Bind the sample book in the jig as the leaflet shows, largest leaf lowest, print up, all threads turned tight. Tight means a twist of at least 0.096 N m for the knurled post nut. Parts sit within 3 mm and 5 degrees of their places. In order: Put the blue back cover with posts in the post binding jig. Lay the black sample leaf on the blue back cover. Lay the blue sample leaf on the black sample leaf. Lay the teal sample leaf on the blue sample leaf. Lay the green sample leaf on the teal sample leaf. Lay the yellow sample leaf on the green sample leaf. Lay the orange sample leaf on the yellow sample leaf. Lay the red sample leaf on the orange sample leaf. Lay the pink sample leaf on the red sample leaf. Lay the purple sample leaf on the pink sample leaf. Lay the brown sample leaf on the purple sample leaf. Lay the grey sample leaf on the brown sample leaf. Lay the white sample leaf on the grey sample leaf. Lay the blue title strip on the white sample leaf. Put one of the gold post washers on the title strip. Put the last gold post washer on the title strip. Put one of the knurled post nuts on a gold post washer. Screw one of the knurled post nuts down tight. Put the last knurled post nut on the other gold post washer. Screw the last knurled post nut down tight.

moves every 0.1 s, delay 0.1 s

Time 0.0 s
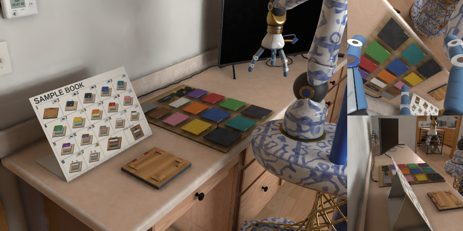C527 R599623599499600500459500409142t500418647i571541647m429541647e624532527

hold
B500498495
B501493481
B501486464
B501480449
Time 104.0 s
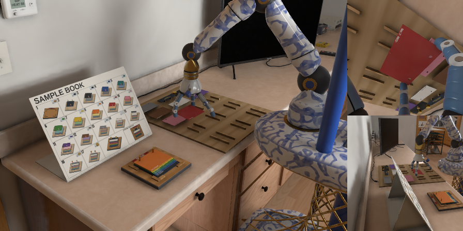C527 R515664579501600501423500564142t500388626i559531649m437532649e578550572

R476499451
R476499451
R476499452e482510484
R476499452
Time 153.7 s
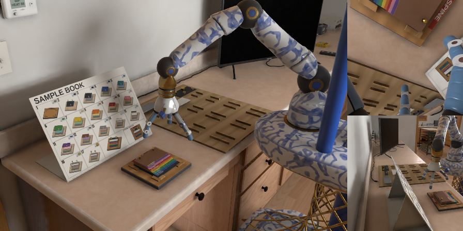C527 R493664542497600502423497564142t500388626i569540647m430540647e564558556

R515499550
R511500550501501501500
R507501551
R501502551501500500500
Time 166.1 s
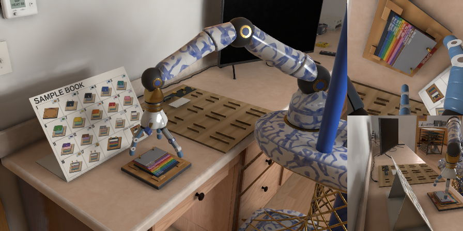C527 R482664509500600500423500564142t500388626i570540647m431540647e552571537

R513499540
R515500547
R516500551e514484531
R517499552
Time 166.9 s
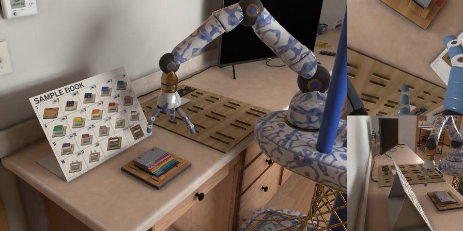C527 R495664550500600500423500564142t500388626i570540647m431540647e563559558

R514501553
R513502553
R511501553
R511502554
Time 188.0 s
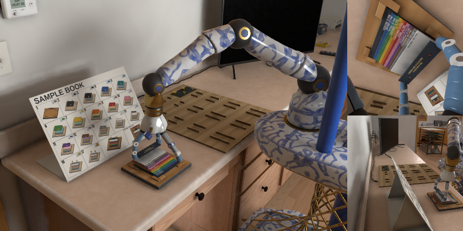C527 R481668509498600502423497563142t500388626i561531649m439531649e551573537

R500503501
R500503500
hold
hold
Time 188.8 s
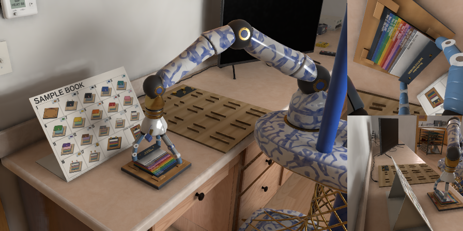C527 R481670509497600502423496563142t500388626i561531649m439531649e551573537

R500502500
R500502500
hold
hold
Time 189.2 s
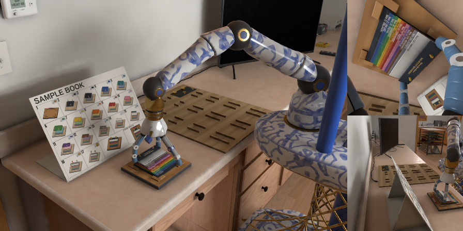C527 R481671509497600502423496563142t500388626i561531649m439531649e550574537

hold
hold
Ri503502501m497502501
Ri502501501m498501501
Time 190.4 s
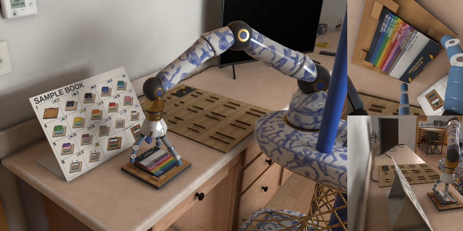C527 R481671509497600502423496563142t500388626i568537647m433537648e550574537

hold
hold
R501495500500500499500
R501488500499500498500
R502482498498501498500
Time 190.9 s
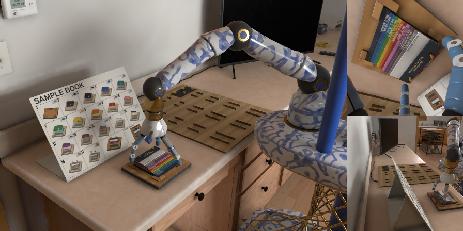C527 R481671509498600502423497563142t500388626i568539647m432539647e551574537

R503480496
R503486497499500499500
R502495499
hold
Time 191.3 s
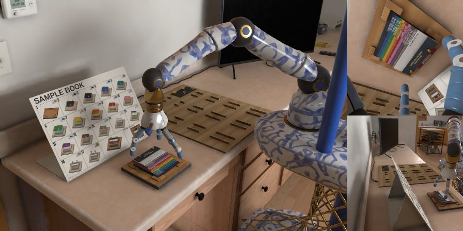C527 R482664508500600500423500564142t500388626i568539647m432539647e552571537

hold
hold
Rt500504504m500501500
Rt500513511i501501500m499501500
Rt500523517i503502500m498502500
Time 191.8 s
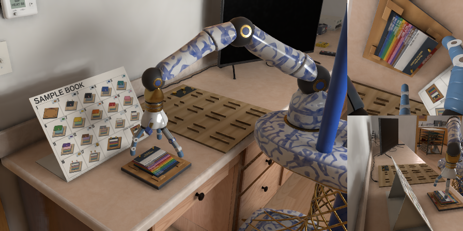C527 R482664508500600500423500564142t500389627i568539647m432539647e552571538

Rt500524516m497502500
Rt500517510
Rt500508504
hold
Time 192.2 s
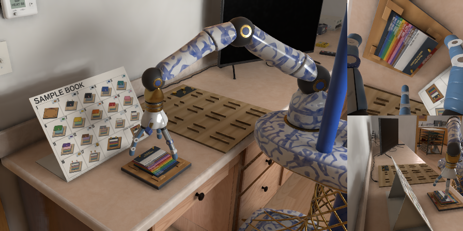C527 R482664508500600500423500564142t500415646i571541647m429541647e552571537

hold
R504499512t500503500i498499500m503498500
R508499526501499500500t500509500i493496500m508495500
R512499538501498501500t500511500i490494500m510494500
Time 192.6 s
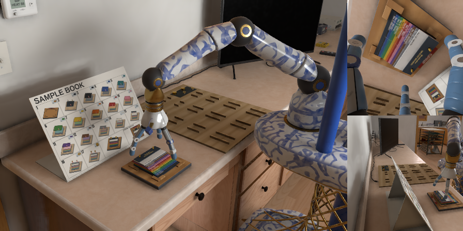C527 R483664512500600500423500564142t500420647i570540647m431540647e554569540

R514500545501498500500t500510500i490495500m508495499e512483528
R515499549501498500500t500508499i491495499m508495499
R516500551501498500500t500506499i491495499m509495499
R517500550501498500500t500505500i490494500m510495500
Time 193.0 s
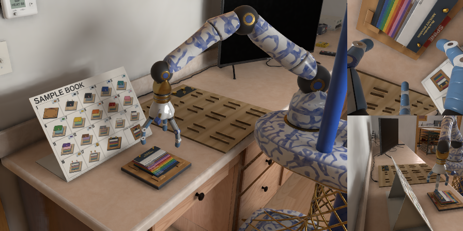C527 R490664532498600502421498561116t500433647i557533647m443533647e560561552

R516499550501498500500t500506500i489494500m510494500
R515499551501498500500t500507500i489494500m511494500
R515500551501498500500t500508500i490494500m510494500
R514501550501498499500t500508500i489494496m510494497
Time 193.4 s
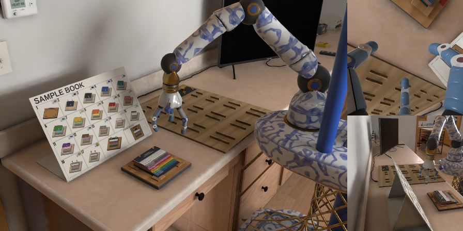C527 R496664551498600503419496559095t500440647i545526646m454527647e565557559

R513501550501498500500t500509500i490494492m510494493
R513501551501498500500t500509500i489494488m510494489
R512502550501498500500t500509499i490494490m511494489
R511503551502499500500t500511494i490494494m510494493
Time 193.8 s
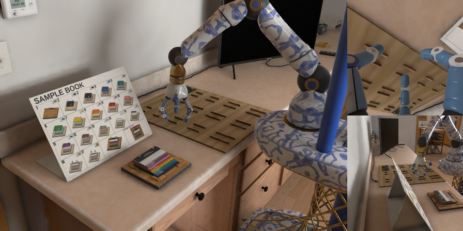C527 R502664573497600504417496556067t500451647i532518639m467519640e570555569

R511503552502499500500t500512490i491495498m510495497
R511503551501498500500t500512488i495497499m506497499
R511503551501498501500t500511492i497498500m504498500e510507525
R510502551501498501500t500508496m502499500
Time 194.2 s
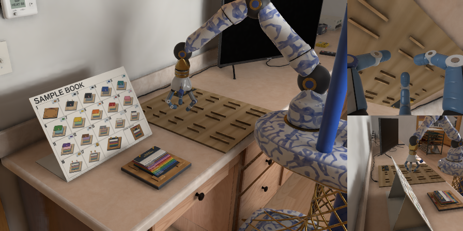C527 R507666598497600505416495553038t500468635i521512633m479512633e575557581

R511503552501498500500t500506499i499499500
R510503552502498500500t500505500
R510503551502498501500t500495501i497498498m503498498
R511502551t500503500i499500500m500499500
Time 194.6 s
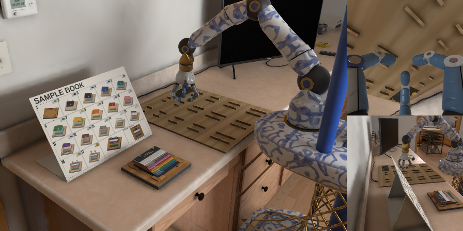C527 R511667618496600506414494551031t500475633i520511633m480512633e578561589

R511503551501498501500t500503499
R510504552i501501501
R511503551502498501500
R511503551m500501500
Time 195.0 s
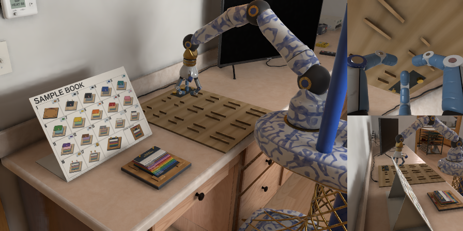C527 R516668640495600507413492549029t500477633i519511633m481511633e581568599

R510503551502498501500
R510503552
R511503551502498500500
R510503547502498500500
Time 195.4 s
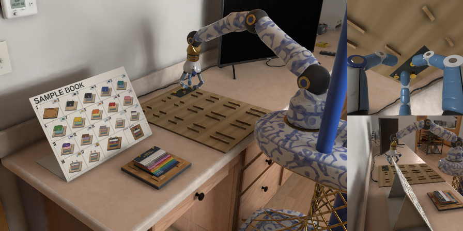C527 R521669663494599508412491546029t500477632i519511633m481511633e582579608

R508503543502498501500
R506502534
R504502523502499501500
R502501512
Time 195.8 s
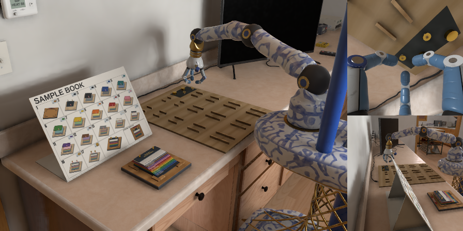C527 R525670681493599509410490543029t500477632i519511633m481511633e581595614

R500500504501499500500
hold
hold
R500500500
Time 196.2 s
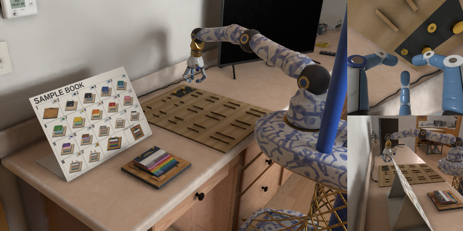C527 R525671684492599510410489542029t500477632i519511633m481511633e581599615

hold
R500505500
R499515500
R499521501501500501500
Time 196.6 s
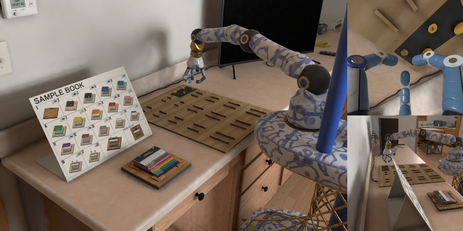C527 R525672684492599511410489542029t500477632i519511633m481511633e581599615

R499520501
R500514500
R500510500
R500506500
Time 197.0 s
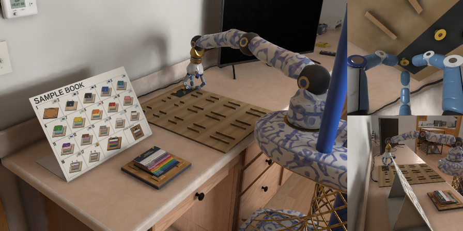C527 R525680684492599511410488542029t500477632i519511633m481511633e580602615

hold
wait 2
Rt500505500i495497500m504497500
hold
Rm505497500
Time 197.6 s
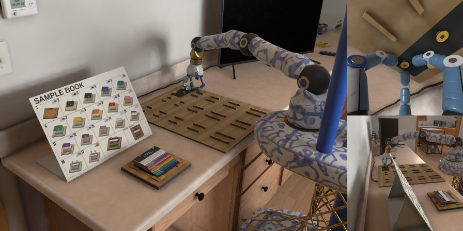C527 R525681685492599512410488542027t500478632i518511633m481511633e580603615

Rt500504500i495497499m505497499
Ri495497500m505497500
Rt500504500m505497500
Rt500504500i496497500m504498500
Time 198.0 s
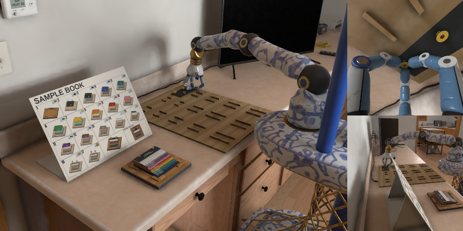C527 R525681685492599512410488542014t500484633i512507633m487507633e580603615

Rt500500499i499499499m501499499
Rt500501498i496498497m504498497
Rt500502498i495497496m505497496
R500498500m504498497
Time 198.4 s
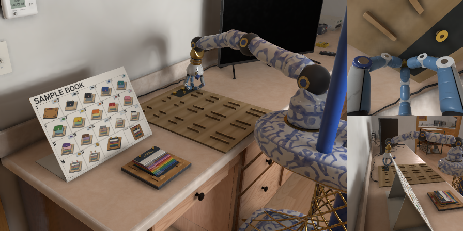C527 R525681685492599512410487542010t500485632i510506633m489506632e580603615

R500495500i497498498
R500489500
R500483500
R500480500
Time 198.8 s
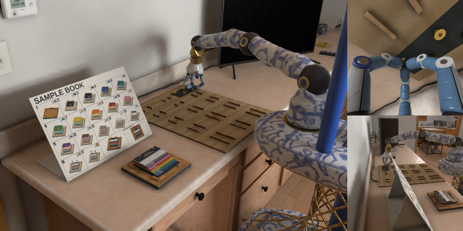C527 R525678685492599512410488542008t500486632i509506632m490505632e581601615

R500479500
R500483500
R500492500
hold
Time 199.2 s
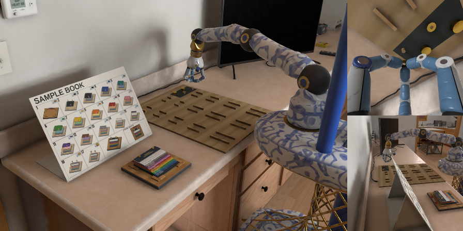C527 R525670685492599512410487542008t500486632i509506632m490505632e581598614

hold
R498499487499501499500
R495498472499502499500e507467494
R492497459499503499500e508460490
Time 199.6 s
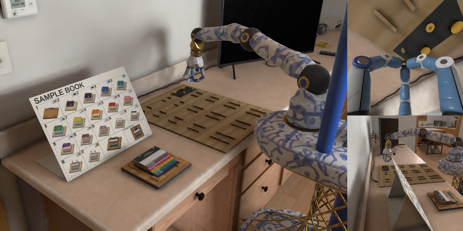C527 R524670681493599511410489543008t500486632i509506632m490505632e582591613

R491496452i498498498m502498498e504459485
R490497448498502500500
R490497446498503499500
R490497446498503499500
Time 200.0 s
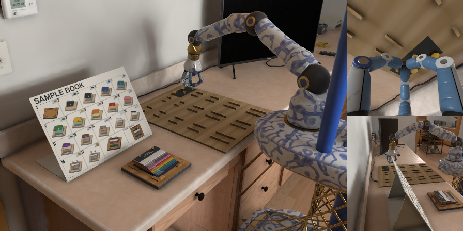C527 R520669663493599510412489546008t500486632i509505632m490505632e583578608

R489497446498502499500
R490497447498502499500
R490497447498502499500
R490497446497502499500
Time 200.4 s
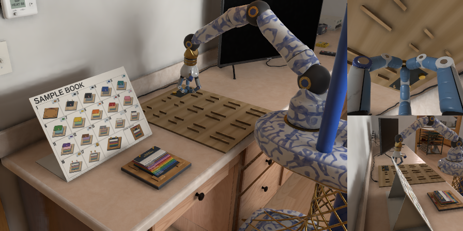C527 R515668636495599509414491550008t500486632i509505632m490505632e580564595

R489497446497503499500
R489497447498503499500
R489497446
R490497447498502499500
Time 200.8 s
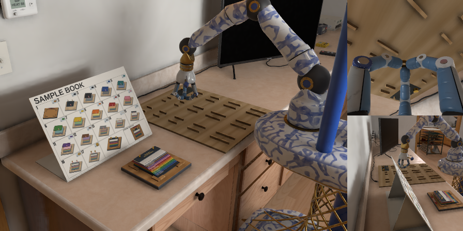C527 R510667613496600507416493553008t500486632i509505632m490505632e576559584

R490497447498503499500e493494481
R489497447498503499500
R489498447498502499500
R488498446498502500500
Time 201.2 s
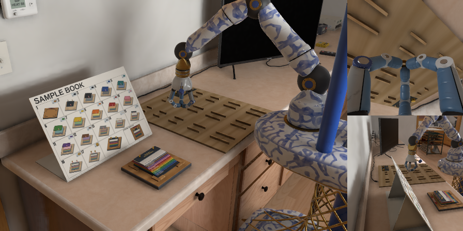C527 R506666589498600505418495557008t500486632i509505632m490505632e572556575

R487498447498502500500
R486498447499502499500t500502498i499497499m502498499
R484498449499503499500
R482498449
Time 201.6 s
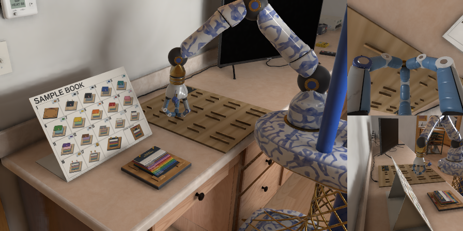C527 R500665566499600503420497559008t500486632i509505632m491505632e567557565

R480499450498502500500
R478500450498503499500
R477500450
R477502451499502500500
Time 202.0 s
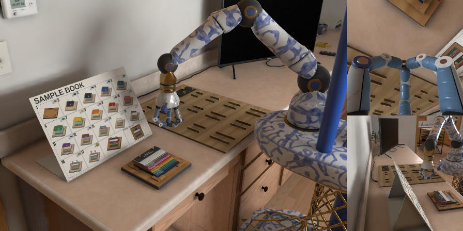C527 R492664546500600501422499562008t500486631i509505632m491505632e561561557

R477504452
R481507461
R486509470499500501500e488518487
R492509482
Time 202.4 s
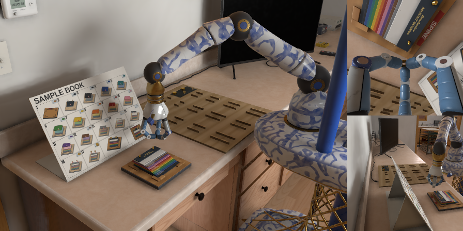C527 R482666527501600501423500564008t500486631i509505632m491505632e553570547

R496508492
hold
Ri499499499m501497499
hold
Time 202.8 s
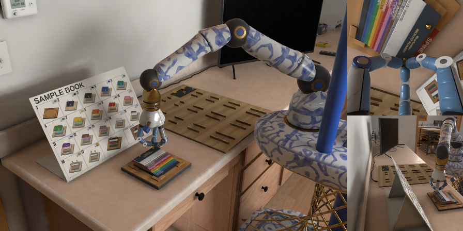C527 R480669522500600500423500564008t500486631i509505632m491505632e550574545

R500500500
hold
R499502500
R499505501
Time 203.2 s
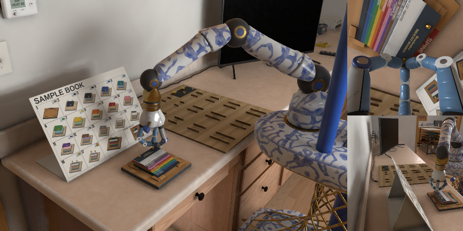C527 R480670522500600500423500564008t500485631i509505632m491505632e550574545

R500505501
R501504500
R500503500
R500502500
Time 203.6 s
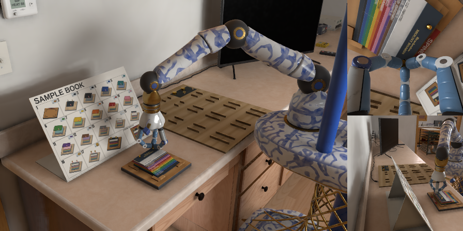C527 R480672522500600500423500564008t500485631i509505632m491505632e550575545

R500501500
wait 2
R500501500
R500503500
R500503500
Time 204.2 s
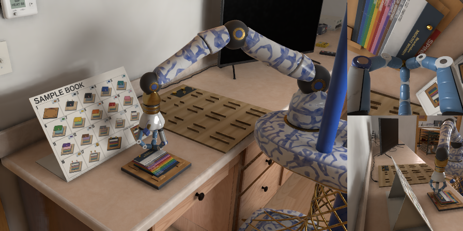C527 R480672522500600500423500564008t500485631i509505632m491505632e549575545

R500502500
hold
hold
hold
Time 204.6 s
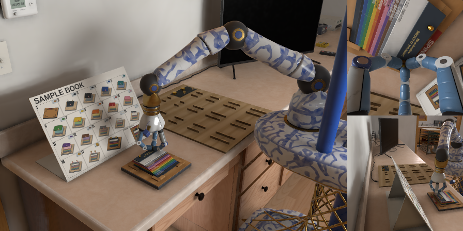C527 R479674522500600500423500564008t500485631i509505632m491505632e549576544

Rt500501499m500499499
Rt500501500i501500500m501500500
Rt500499500m499501500
Rt500498500i502501500m498501500
Rt500497500i502502500m497501500
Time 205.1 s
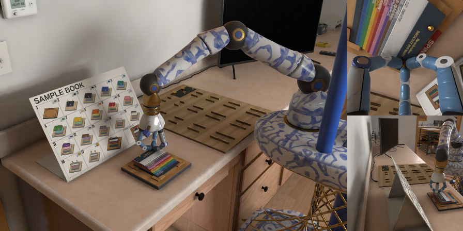C527 R479674522500600500423500564009t500485631i510505632m490505632e549576544

Rt500496500i503502500m497501500
Rt500493500i508505500m492505500
Rt500495501i508505501m493505501
Rm494504501
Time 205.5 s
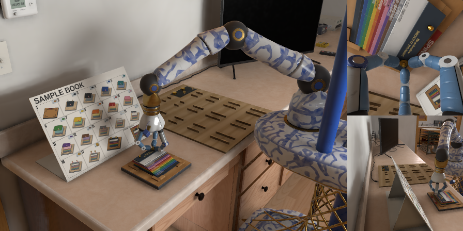C527 R479673522500600500423500564024t500478632i517509632m483509632e549576544

hold
hold
hold
R500497500
R500490500
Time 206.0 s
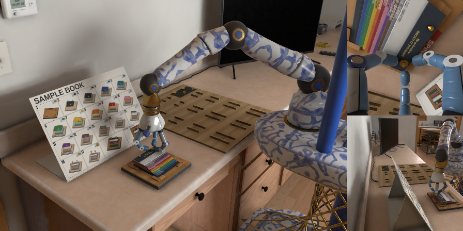C527 R479673522500600500423500564029t500477633i519511632m481511633e549576544

R500482500
R501476500
R501480500
R500490500
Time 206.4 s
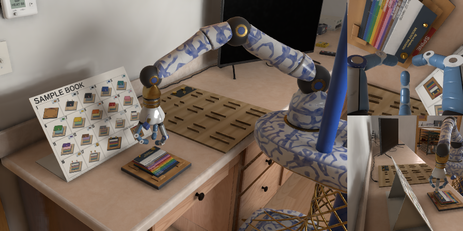C527 R480665522500600500423500564029t500477633i519511633m481511633e551572545

hold
hold
hold
R506500512501502500500
R513500526501504501500
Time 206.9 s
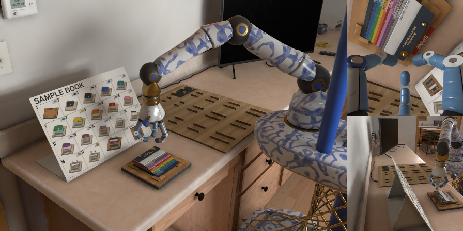C527 R480664522500600500423500564029t500477633i519511633m481511633e552572545

R519499538500505501500
R522499545500505500500
R524499549500505500500
R524499550500505500500
